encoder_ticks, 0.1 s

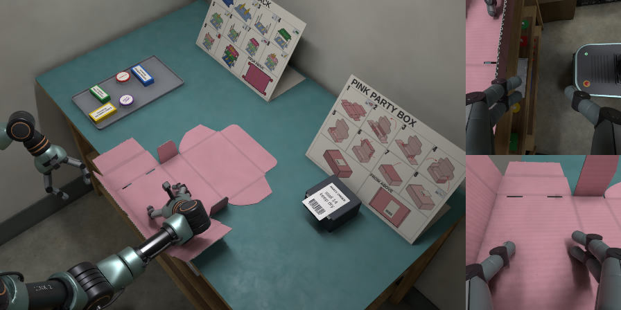R joints 25 -8 60 44 -80 -5, 555 17 22, 6 78 -63, 100 -1 8, 77, tips 0 -48 145, 12 46 147, -12 46 146. L joints -17 25 121 51 -84 12, 368 201 55, 18 -50 -85, -98 -2 -19, 58, tips 0 38 146, 12 -37 147, -12 -37 147. Torso joints 756. Base. Camera 211 -714 1231, 40 48 -79, 77 -64 0
2327,1954,2728,2547,1140,1993,77,0,-48,145,12,46,147,-12,46,146,1859,2337,3422,2634,1096,2185,58,0,38,146,12,-37,147,-12,-37,147,756,0,0,2048

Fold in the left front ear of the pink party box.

2328,1947,2713,2526,1156,1994,77,0,-48,145,12,46,146,-12,47,146,1908,2290,3337,2607,1092,2123,58,0,38,146,12,-37,147,-12,-38,147,755,0,0,2048
